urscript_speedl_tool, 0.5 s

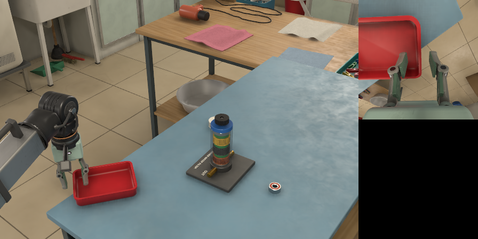R -308 752 889, 0 100 0, -97 0 -23, 42. Base. Camera 788, -2 54 84, 100 4 0

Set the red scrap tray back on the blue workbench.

speedl(in_tool([0.000, 0.000, 0.007, 0.00, 0.00, 0.00]), a=5)
rq_move(249)
set_base([0.000, 0.000, 0.000])
